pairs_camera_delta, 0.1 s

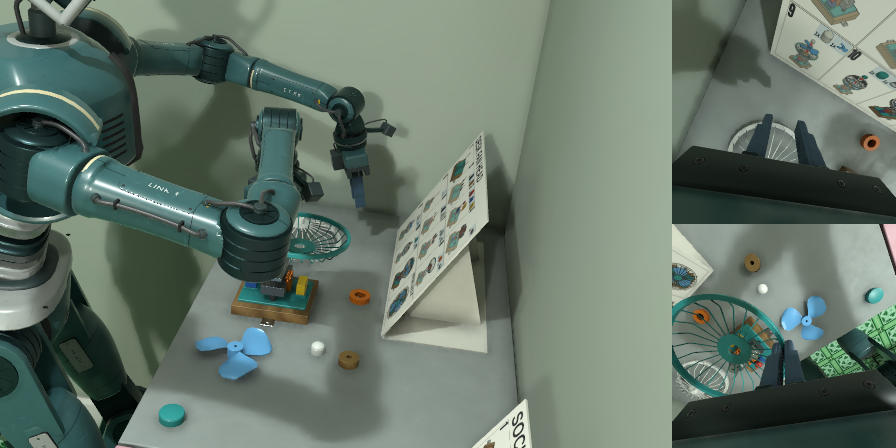R -104 36 1387, -8 88 47, -53 36 -77, 5. L 47 -57 1781, 13 86 49, 16 47 -87, 32. Base. Camera 882, 8 -88 -46

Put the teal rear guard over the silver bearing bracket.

R: position x=-6 y=-34 z=+17 rotation rx=+0.7 ry=-7.8 rz=-4.1 grip=-5 | L: position x=+0 y=+0 z=+0 rotation rx=-0.1 ry=+0.0 rz=+0.0 | base forward=+0 left=+0 turn_left=+0.0
